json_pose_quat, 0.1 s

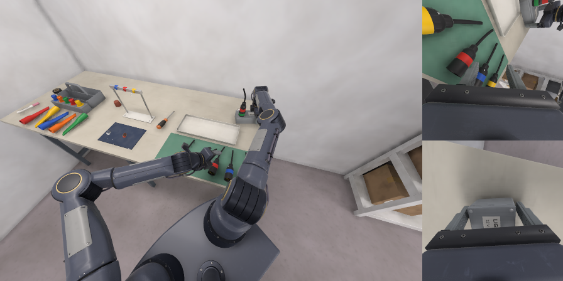R 416 -771 830, 1 -18 -98, -78 62 -12, 97. L 299 -291 927, 3 -75 -66, -15 -65 74, 57. Camera 31 -50 1531, 47 -38 -79, -63 -78 0
{"right": {"position": [0.416, -0.771, 0.830], "rotation": [0.033, 0.429, -0.899, 0.084], "gripper": 0.097}, "left": {"position": [0.299, -0.291, 0.927], "rotation": [0.413, 0.908, -0.062, 0.046], "gripper": 0.057}}

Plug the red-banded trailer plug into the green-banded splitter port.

{"right": {"rotation": [0.032, 0.429, -0.899, 0.085], "gripper": 0.110}, "left": {"position": [0.299, -0.291, 0.926]}}
